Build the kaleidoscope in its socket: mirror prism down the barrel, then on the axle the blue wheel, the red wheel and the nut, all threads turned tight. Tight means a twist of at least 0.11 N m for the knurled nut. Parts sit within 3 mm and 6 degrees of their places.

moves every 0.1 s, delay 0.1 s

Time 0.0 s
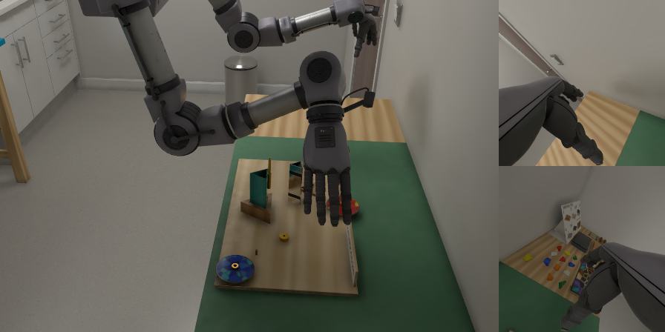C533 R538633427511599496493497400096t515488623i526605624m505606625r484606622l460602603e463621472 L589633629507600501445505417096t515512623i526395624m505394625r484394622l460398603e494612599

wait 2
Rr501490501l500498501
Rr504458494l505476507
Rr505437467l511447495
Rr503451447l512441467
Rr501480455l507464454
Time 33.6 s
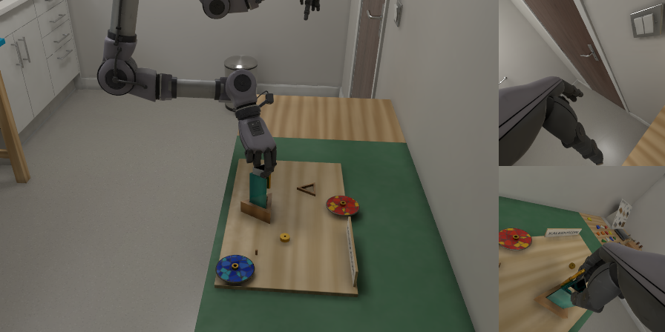C533 R507677520498600501546502411025t514523624i522561626m505564625r488543556l472541550e415622545 L557633729507600503460505409096t515512623i526395624m505394625r484394622l460398603e469612683

R501487500t500495500i501506500m500506500
R500478500i501510500m500508500r500498505l500499504
R498472500500503499500t501498500i501509500m500506500r500499505l501498506
R496470499501507495500r500499505l501498506
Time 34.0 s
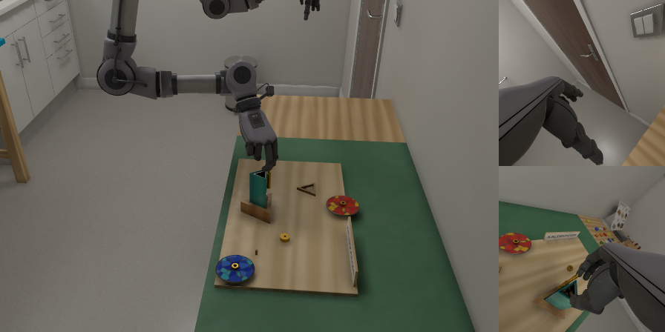C533 R507670520499600501546502411037t514519624i522569626m505571625r488541559l472540553e415622545 L557633729507600502460505409096t515512623i526395624m505394625r484394622l460398603e469612683

R494477499502511492500t500502500r500499505l500498505
R492486499502514490500t500503501r500499505
R492494500502515490500
R492496500502515489500t500501500l500500501
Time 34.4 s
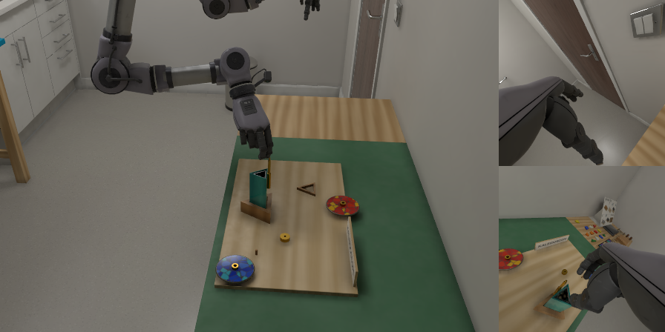C533 R505662520511599503531500405037t515521625i523573626m505572625r489540565l473537559e411621545 L557633729507600502460505409096t515512623i526395624m505394625r484394622l460398603e469612683

R492496500503516489500
R492496500503515489500
R493496500502515489500
R493497501502513490500
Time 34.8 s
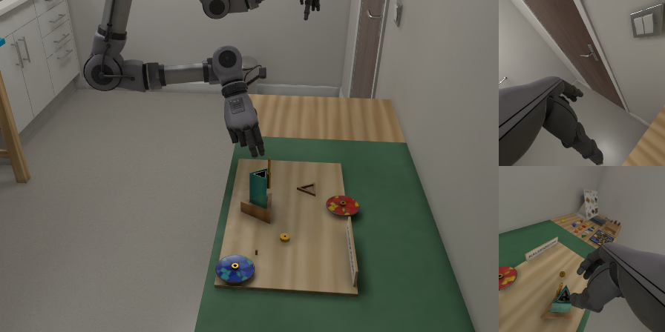C533 R503660520527596503509500400036t515521624i523573626m505572625r489540566l473537559e406619547 L557633729507600502460505409096t515512623i526395624m505394625r484394622l460398603e469612683

R494498501502511493500
R496498500501507495500
R498498500500504497500
hold
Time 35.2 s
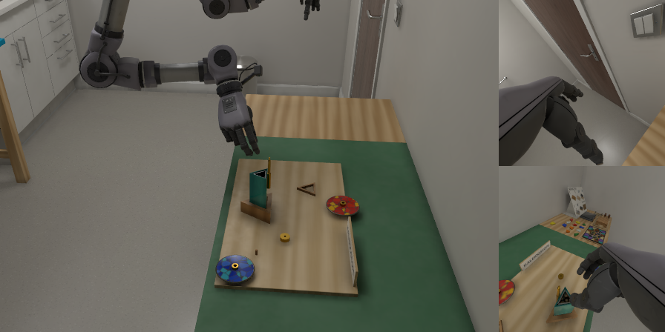C533 R501659520537593500495502400036t515521624i523573626m505572625r489540566l473537559e403618550 L557633729507600502460505409096t515512623i526395624m505394625r484394622l460398603e469612683

hold
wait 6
Rt500499500i500501500m500499500
Rt500492502i501509502m500491496
Rt500481502i502521502m500479480
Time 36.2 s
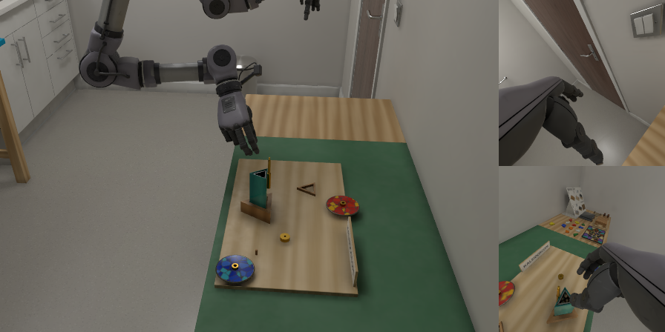C533 R501659520537593500495502400037t515520624i523574626m505572625r489540566l473537559e403618550 L557633729507600502460505409096t515512623i526395624m505394625r484394622l460398603e469612683

Rt500473499i502527499m500474461
Rt500476497i502521497m500483458
hold
Rm500498492
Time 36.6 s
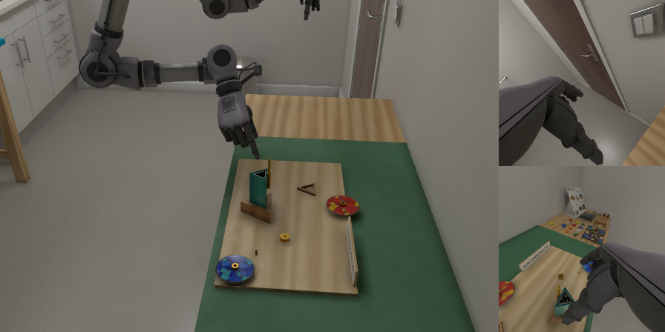C533 R501658520537593500495502400067t515491624i526603625m505544580r489540566l473537559e403618550 L557633729507600503460505409096t515512623i526395624m505394625r484394622l460398603e469612683

Rm500500497
hold
hold
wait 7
R498507491500502500500
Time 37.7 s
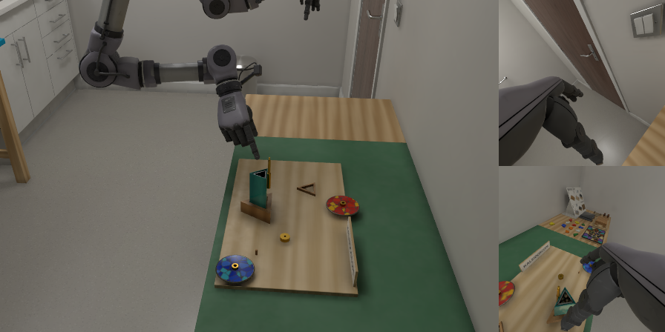C533 R501659520537593500495502400070t515488623i526603625m505544575r489540566l473537559e403618550 L557633729507600503460505409096t515512623i526395624m505394625r484394622l460398603e469612683

R496515481500505500500
R493524469500508500500
R491531462501509500500
R489534457500510500500
